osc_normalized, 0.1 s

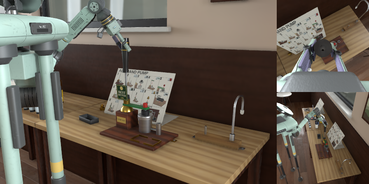R 587 -306 423, 30 -48 -82, -85 -53 0, 39. Base. Camera -782 -620 522, 96 18 -23, 18 -98 -2

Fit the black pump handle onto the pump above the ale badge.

[0.002, -0.001, -0.119, 0.000, 0.000, 0.000, 0.50, 0.000, 0.000, 0.000]
